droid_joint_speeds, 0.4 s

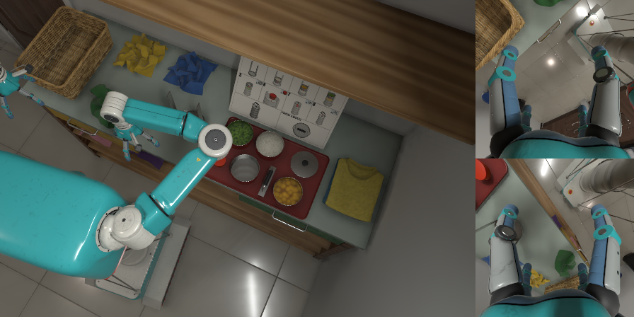R joints 85 47 -59 125 101 -99 5, 325 -120 246, -1 0 -100, -3 100 0, 126, tips 0 -73 123, 72 0 123, 0 72 123, -72 0 123. L joints 65 77 -36 128 -74 106 -22, 338 299 276, 0 0 -100, 0 -100 0, 126, tips 0 73 123, 73 0 123, 0 -73 123, -73 0 123. Torso joints 451. Base. Camera -15 -587 1330, 33 11 -94, 31 -95 0

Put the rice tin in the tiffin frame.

[0.01, -0.01, 0.00, 0.00, 0.00, 0.00, 0.01, 0.00, 0.000, 0.000, 0.000, 0.000, 0.000, 0.000, 0.000, 0.000, 0.000, 0.000, 0.000, 0.000, -0.01, 0.01, 0.01, 0.01, 0.00, -0.01, -0.01, 0.00, 0.000, 0.000, 0.000, 0.000, 0.000, 0.000, 0.000, 0.000, 0.000, 0.000, 0.000, 0.000, 0.000, 0.019, 0.010, -0.225]
